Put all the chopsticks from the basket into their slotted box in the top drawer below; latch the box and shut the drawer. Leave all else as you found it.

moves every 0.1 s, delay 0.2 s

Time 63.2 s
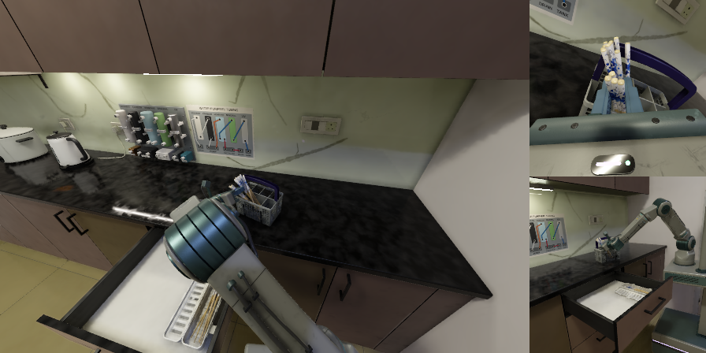C533 R475615405553512584575448459016e479557294

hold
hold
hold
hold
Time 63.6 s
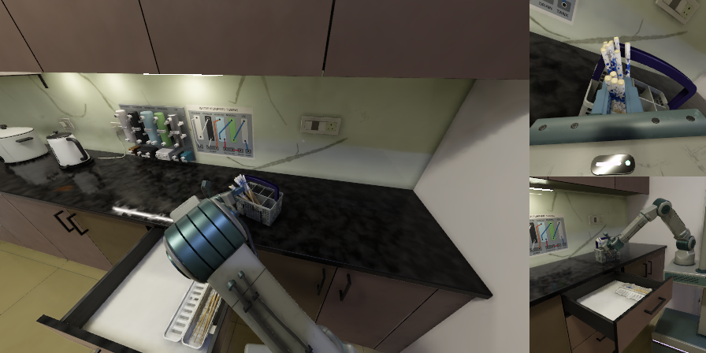C533 R475615405553512584575448459016e479557294

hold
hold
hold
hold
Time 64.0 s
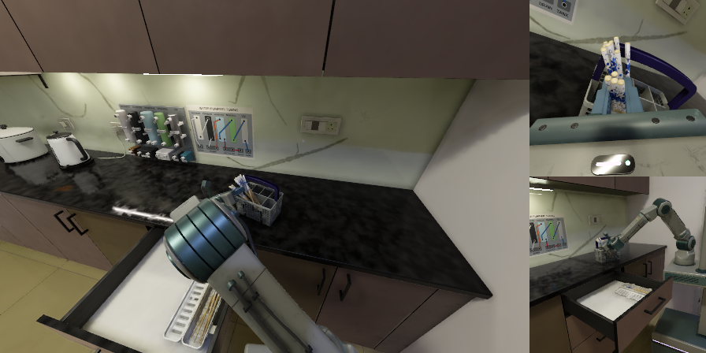C533 R475615405553512584575448459016e479557294

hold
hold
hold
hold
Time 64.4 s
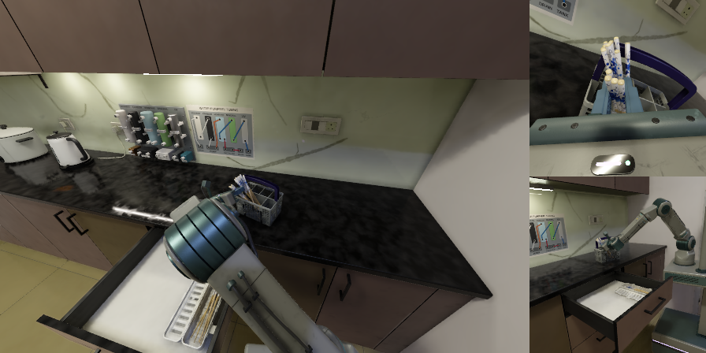C533 R475615405553511584575448459016e479557294

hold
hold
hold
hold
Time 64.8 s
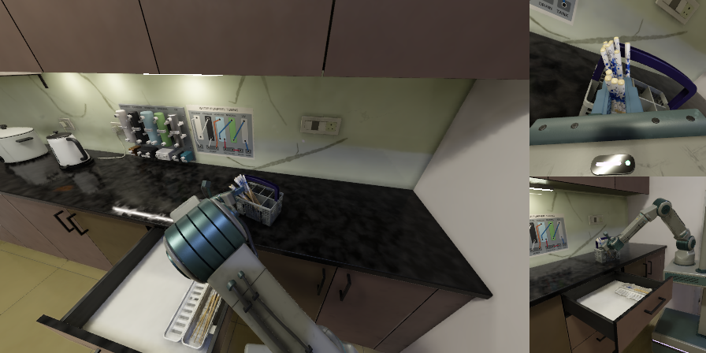C533 R475615405553512584576449459016e479557294

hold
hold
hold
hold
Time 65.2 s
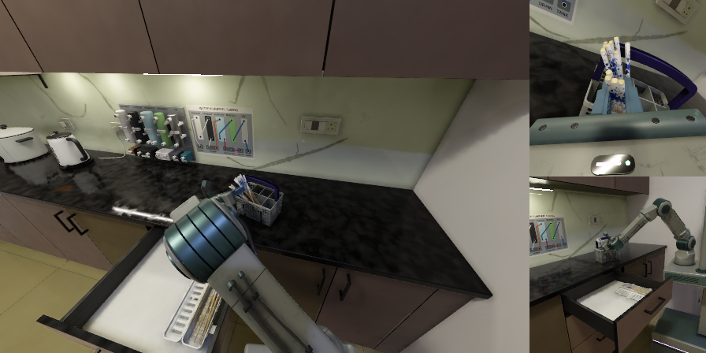C533 R475615405553512584576449459016e479557294

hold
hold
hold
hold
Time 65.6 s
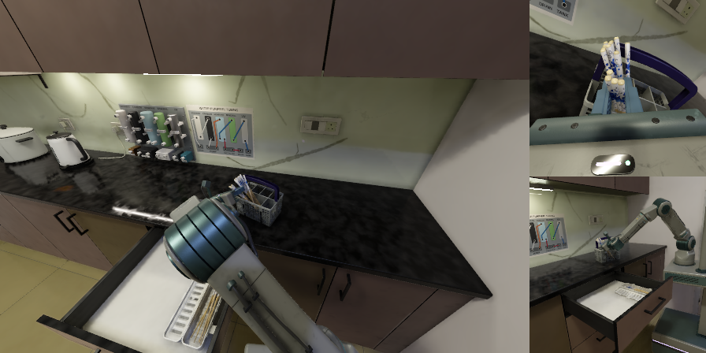C533 R475615405553512584576449459016e479557294

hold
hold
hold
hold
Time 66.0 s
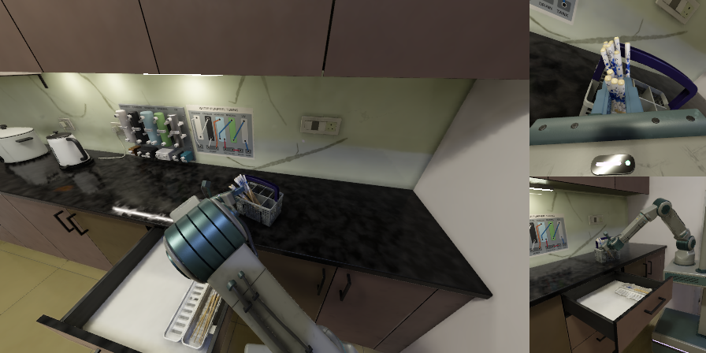C533 R475615405553512584576449459016e479557294

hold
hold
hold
R496493502500500500507
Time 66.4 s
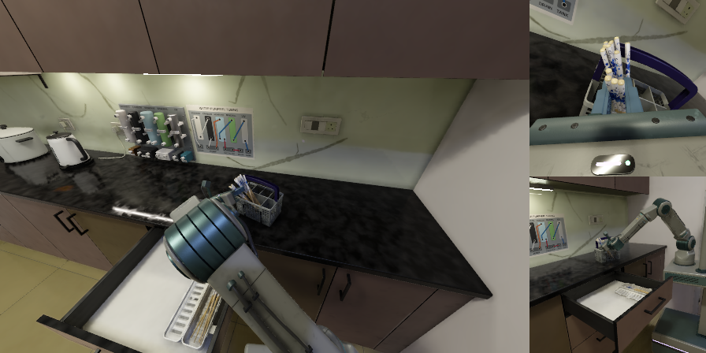C533 R475615405553512584576449459016e479557294

R493484503500500501500
R492474503501501504500
R495469502503501506500
R502471498506500510500
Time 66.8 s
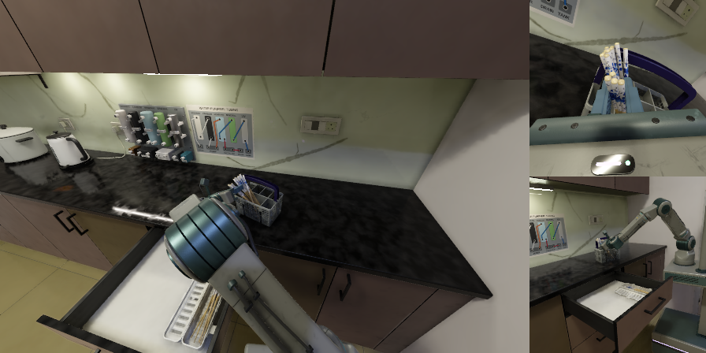C533 R473612406553512584576449460017e480556294

R510477493508500513500
R515480490509500515500
R516482490508500515500
R515484491508500514500
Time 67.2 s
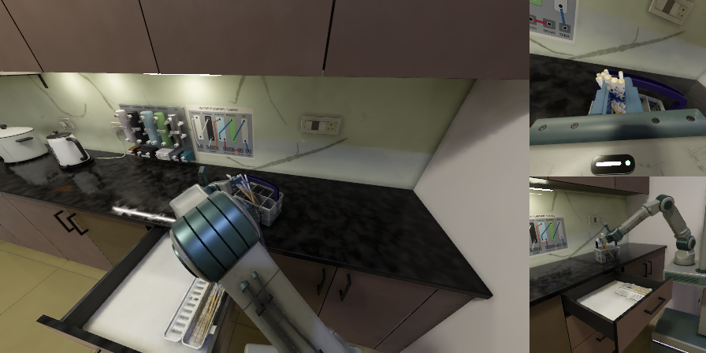C533 R474601405552513585582463456017e485550291

R514486492507500512500
R510490494505500509500
R507493496503500506500
R503497498502501503500
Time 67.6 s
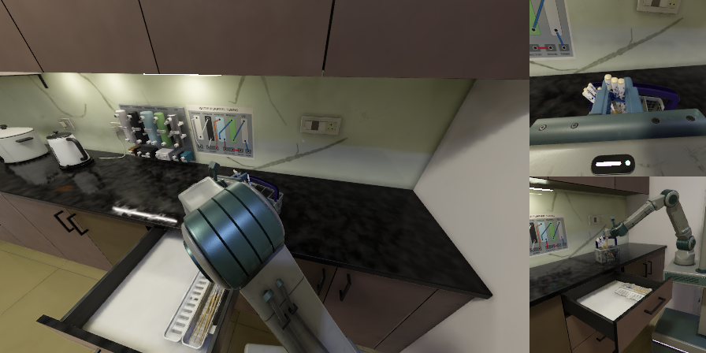C533 R481593401548514586588488453017e494542285

hold
hold
hold
hold
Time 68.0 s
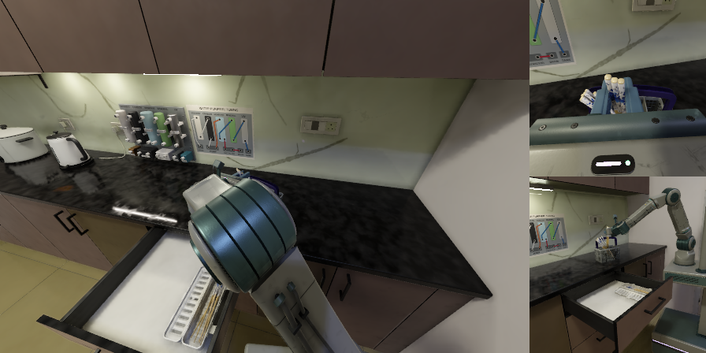C533 R482592400548514586588493452017e494542284

hold
hold
hold
hold
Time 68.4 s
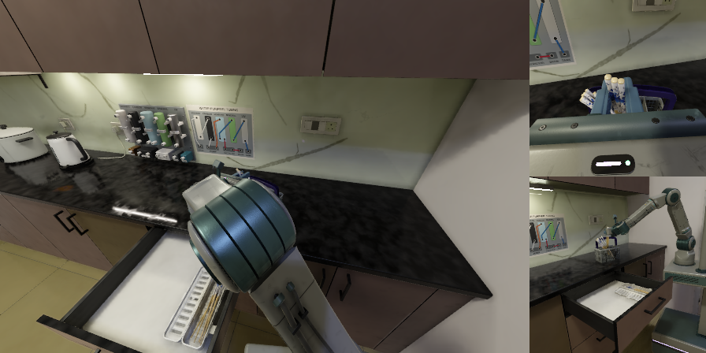C533 R482592400548514586588493452017e494542284

hold
hold
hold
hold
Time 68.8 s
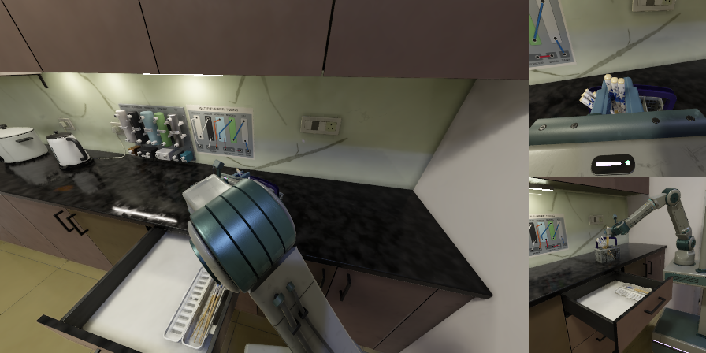C533 R482592400548514586588493452017e494542284

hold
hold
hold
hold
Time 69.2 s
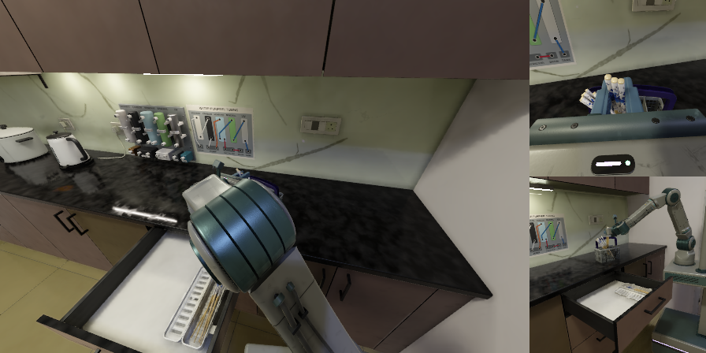C533 R482592400548514586588493452017e494542284

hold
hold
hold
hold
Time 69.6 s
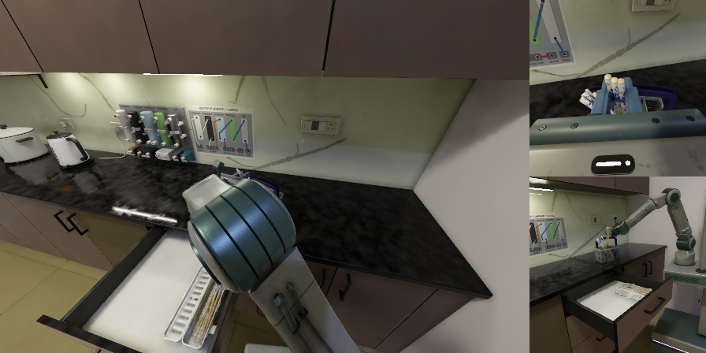C533 R482592400548514586588493452017e494542284

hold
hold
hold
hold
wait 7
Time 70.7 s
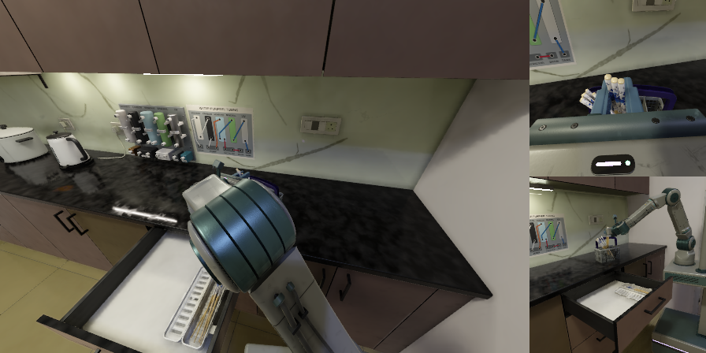C533 R482592400548514586588493452017e494542284

R501491500500499500505
R501480499
R502466497501500501500
R502456496501500501500
R502449495500500501500
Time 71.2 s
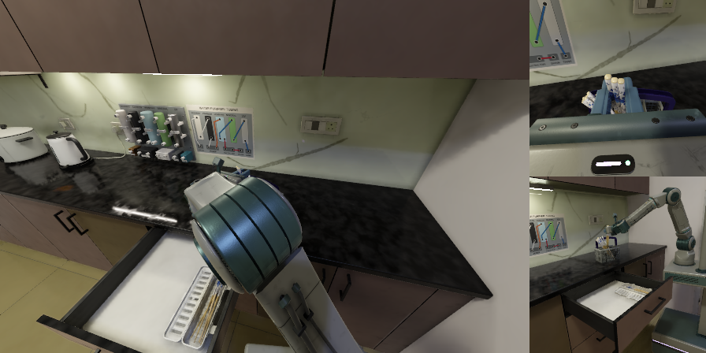C533 R482589400548514587588493453017e496540283

R501449493498499501500
R496459487493499503500
R491472480487499505500
R488487476484499506500
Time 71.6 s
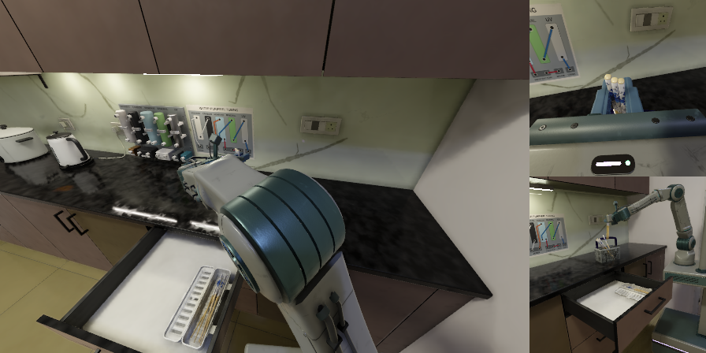C533 R483567397547517587588494454017e507534278

R488499476483499506500
R487506476482500506500
R487509476482500506500
R487514476482499507500
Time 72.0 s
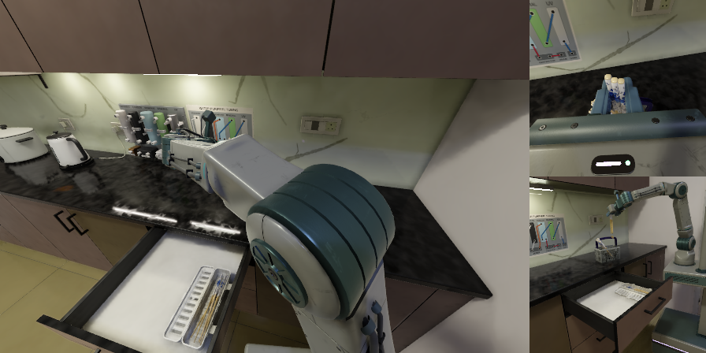C533 R478562387543540581590491457017e512532276

R487519477482499507500
R487527479482499506500
R487533480482499506500
R487538480482499506500
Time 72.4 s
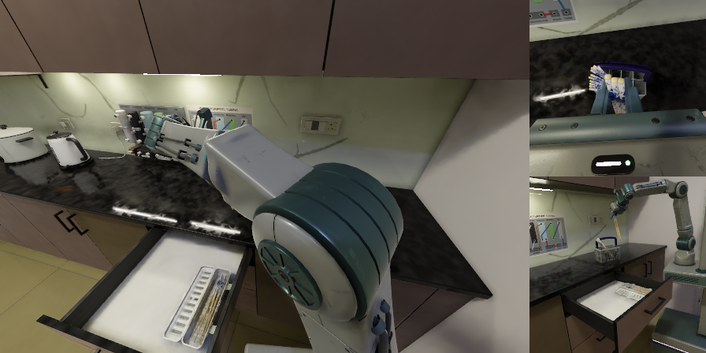C533 R472569377537564567591489460017e512532276

R488540480482500507500
R487542480481499507500
R487541480481499506500
R487540480482499506500
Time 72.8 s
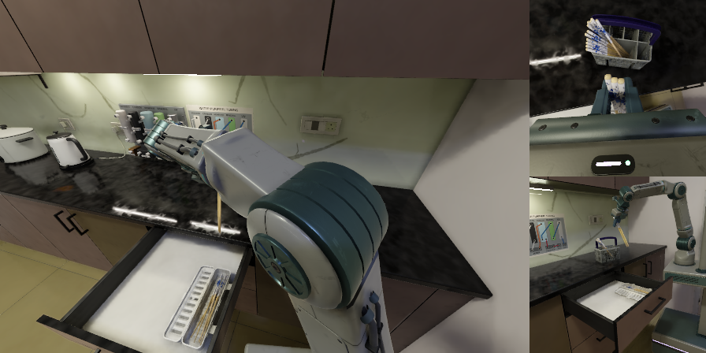C533 R468583370531580551593487464017e511532278

R487540480482499507500
R488541480482499507500
R488542479482500507500
R488546479482500506500
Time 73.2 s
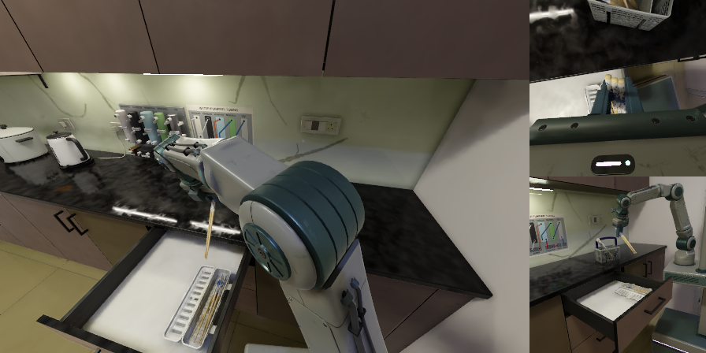C533 R461603360521594525595487470017e508535283

R488549480483499506500
R490551482485499506500
R492552483487499505500
R493552485488499504500e485514516
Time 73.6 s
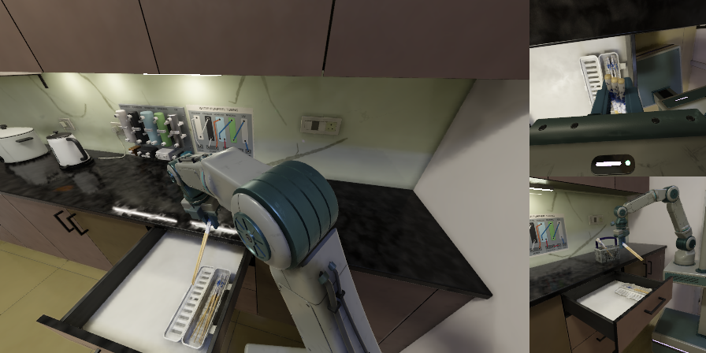C533 R457620353514599504596488474017e505538288

R495553487490500504500
R496553489492500503500
R498553490494500502500
R498553491494500502500
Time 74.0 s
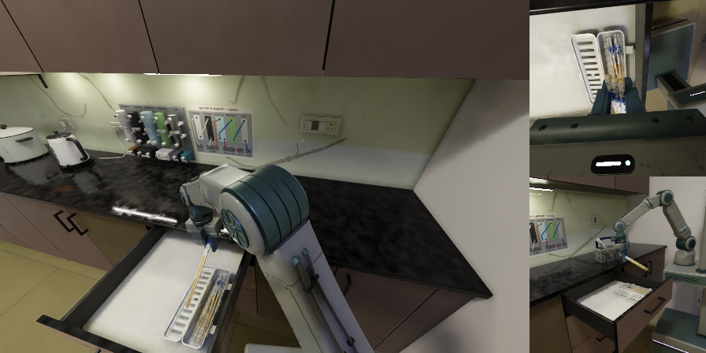C533 R454642346508599486597489477017e499543296

R498553491495500502500
R499552492495500502500
R499550492496500502500
R499543495497500502500
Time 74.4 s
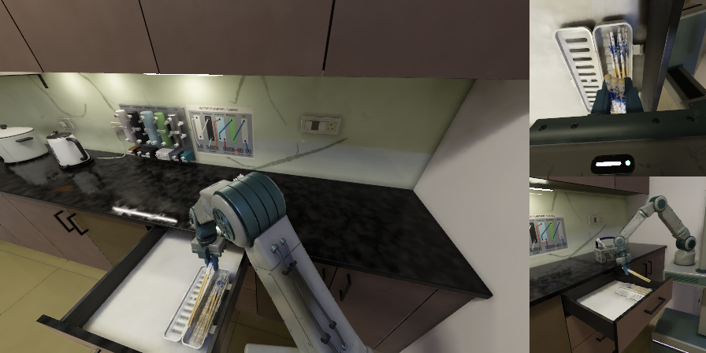C533 R452665342505597477597490478017e493552305

R500535498
R500526499
R500519500
R500510500
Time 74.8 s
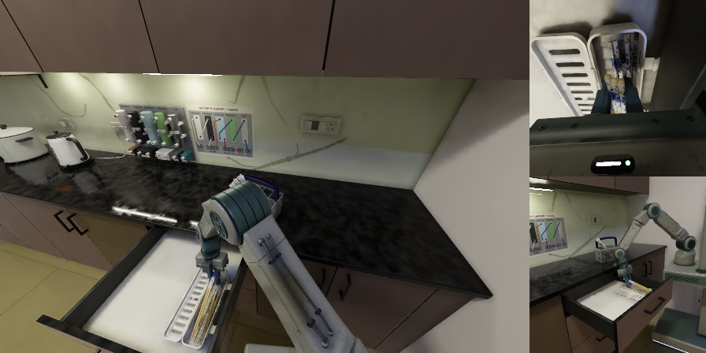C533 R452685340503596473597491479017e488563314

hold
hold
hold
hold
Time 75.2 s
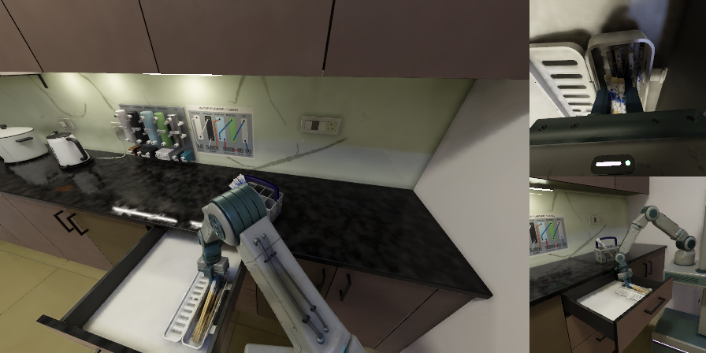C533 R452689340503596473597491479017e487565315

hold
hold
hold
hold
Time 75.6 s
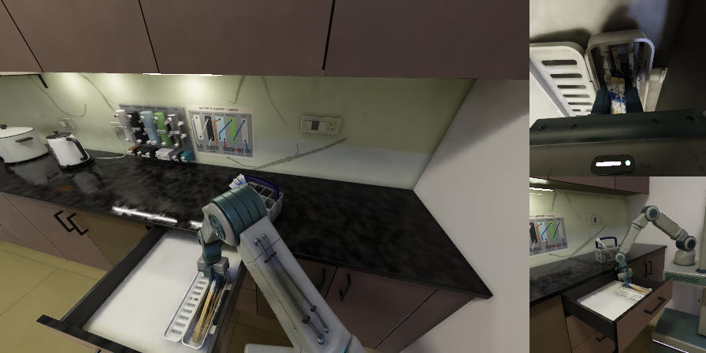C533 R452689340503596473597491479017e487565315

hold
R500500500500500500512
hold
hold
